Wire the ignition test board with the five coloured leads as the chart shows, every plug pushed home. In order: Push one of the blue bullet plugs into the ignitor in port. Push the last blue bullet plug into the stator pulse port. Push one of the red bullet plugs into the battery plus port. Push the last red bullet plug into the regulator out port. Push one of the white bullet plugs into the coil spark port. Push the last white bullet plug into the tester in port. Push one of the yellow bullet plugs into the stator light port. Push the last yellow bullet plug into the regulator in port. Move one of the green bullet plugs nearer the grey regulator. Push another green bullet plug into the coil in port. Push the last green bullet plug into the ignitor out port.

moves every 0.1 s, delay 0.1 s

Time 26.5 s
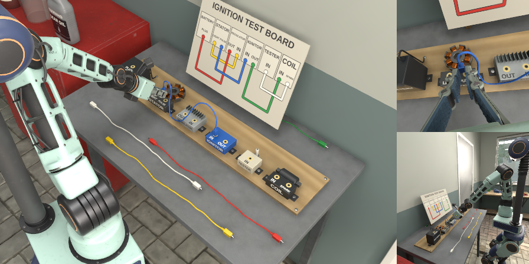C547 R467757528541573555580500440012e404644437

R502513499
R501513500
R501508501
R502505501
R501504501
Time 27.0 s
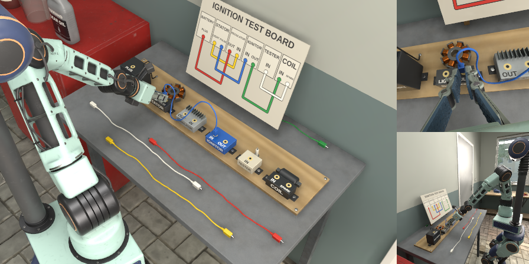C547 R467762528542573554580498440012e404647441

R500504501
R500507500
R500509500
R500512500
R500514500
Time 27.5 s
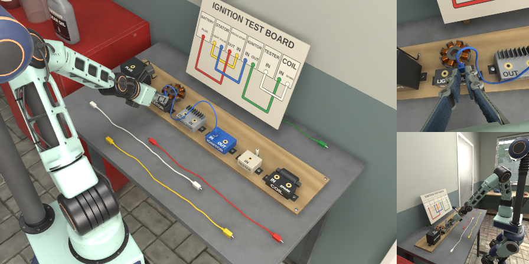C547 R468764528542572555580499440012e404648442

R500515500
R500512500
R500511500
R500507501
R500503501
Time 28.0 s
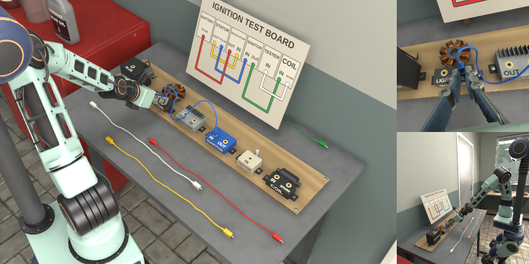C547 R468765528543571556580499440012e403649443

R500500501
R501499501
hold
hold
R500499500500500500512
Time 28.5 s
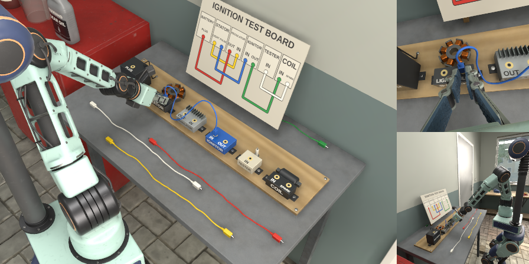C547 R468765528541573554580499440012e405648443

hold
hold
hold
R497497496
R492490490
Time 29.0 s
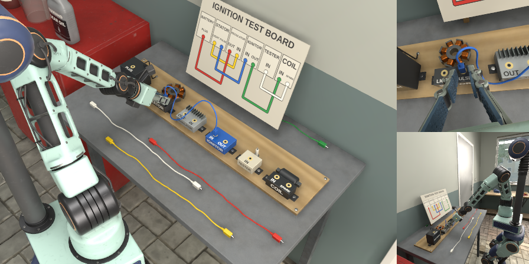C547 R467764528541573554580499440024e404648442

R489485486500501502500
R489485486499504506500
R492486488499507510500
R493486491499508513500
R494488492498509515500
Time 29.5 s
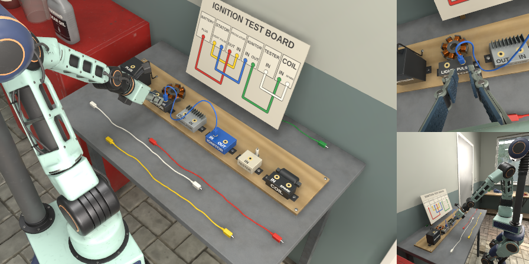C547 R462756521536579550575508434024e406639431

R494488492498510517500
R496490492499509517500
R498491491499509516500
R500493491498509516500
R500494490498509516500
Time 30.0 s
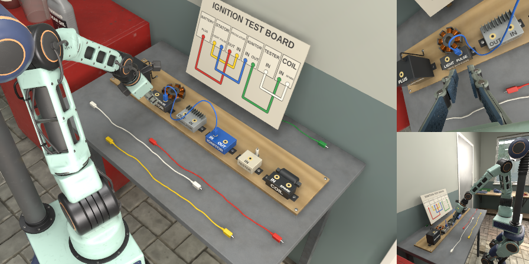C547 R460751517518588543556527422024e421632425

R503496488499509516500
R504498487499509516500
R505499486498510517500
R506500485498509516500
R508501484499509516500
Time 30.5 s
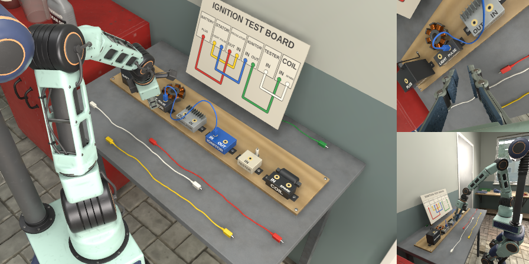C547 R462749510499592539531538413024e432629421

R510503483499509516500
R511503484499509516500
R510504484498509516500
R510504485498510516500
R510505485498510516500
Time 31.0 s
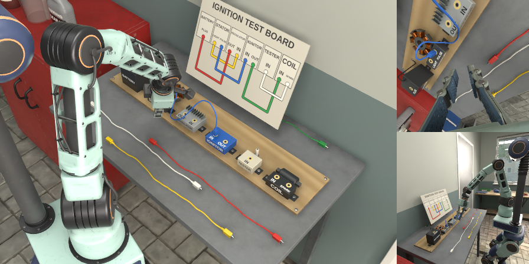C547 R466750502480590540506541409024e439629422

R510506485499509516500e512506514
R509506486499509516500
R508507485498509516500
R508508485498509516500
R508509486499509516500
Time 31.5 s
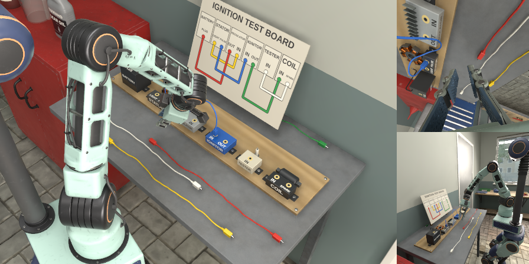C547 R471754493460581543475536410024e449633430

R507509486499509516500
R506510486498510516500
R506511486498510516500
R505511487499509516500
R505512487499509516500
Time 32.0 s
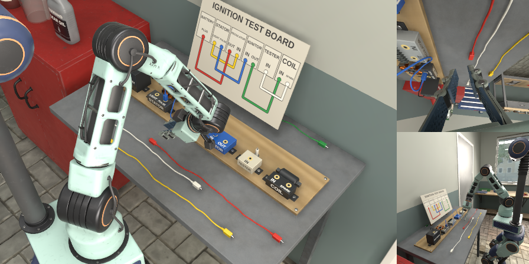C547 R475759486446567551450523416024e462641438

R504513487499509516500
R504513487499509516500
R503513488498509516500e527525512
R503513489498509515500e526525510
R502510492499507511500e520519506
